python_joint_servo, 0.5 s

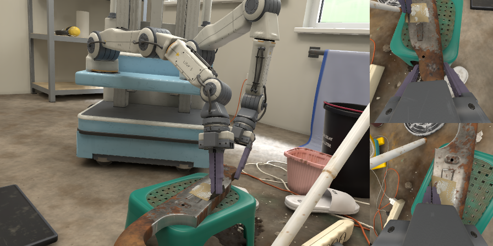R joints -43 79 40 -21 41 87, 823 241 187, 42 7 -90, -45 -85 -27, 2. L joints 36 55 128 -66 -36 -4, 645 289 162, 48 -32 -82, -55 -84 1, 64. Torso joints 92. Camera 1496 141 512, -97 1 -24, -1 100 9
right.servo_j([-0.749, 1.381, 0.702, -0.370, 0.716, 1.522])
right.gripper.move(0.002)
left.servo_j([0.631, 0.953, 2.242, -1.154, -0.634, -0.069])
left.gripper.move(0.064)
torso.move(0.092)

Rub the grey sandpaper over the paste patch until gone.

right.servo_j([-0.775, 1.326, 0.834, -0.417, 0.654, 1.602])
right.gripper.move(0.004)
left.servo_j([0.630, 0.954, 2.244, -1.142, -0.636, -0.087])
left.gripper.move(0.060)
